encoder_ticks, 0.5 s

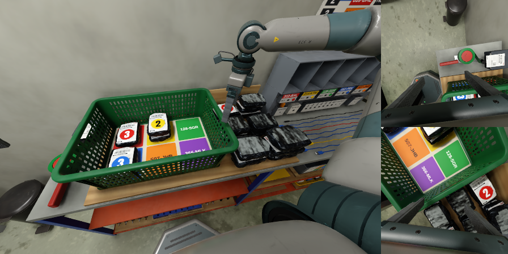R joints 131 57 -121 121 -70 84 12, 488 -321 255, 0 0 -100, 70 -72 0, 128. L joints 135 74 -114 119 -70 101 -52, 442 436 295, 0 0 -100, 99 -12 0, 128. Torso joints 629. Base. Head -18 46. Camera 131 -25 595, 66 -22 -72, -31 -95 0
3538,2701,675,3423,1255,3001,2189,128,3586,2891,748,3404,1246,3199,1453,128,629,0,0,2048,1840,2569

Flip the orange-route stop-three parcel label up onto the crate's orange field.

3616,2942,669,3465,1206,3166,1822,128,3586,2890,748,3403,1246,3199,1453,128,628,0,0,2048,1842,2569
